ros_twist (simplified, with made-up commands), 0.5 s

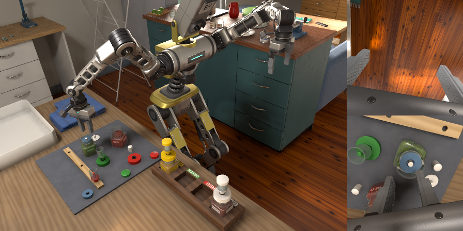R 2 -587 144, 1 0 -100, -90 -44 0, 35. L 474 141 332, 0 0 -100, 0 100 0, 110. Base. Camera 1089 -933 894, -66 51 -56, 65 76 -8

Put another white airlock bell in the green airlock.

right_twist: {linear: {x: -0.154, y: 0.003, z: -0.129}, angular: {x: 0.01, y: 0.00, z: 0.36}}
right_gripper: {position: 0.035}
left_twist: {linear: {x: 0.000, y: 0.000, z: 0.000}, angular: {x: 0.00, y: 0.00, z: 0.00}}
left_gripper: {position: 0.110}
cmd_vel: {linear: {x: 0.000, y: 0.000}, angular: {z: 0.000}}
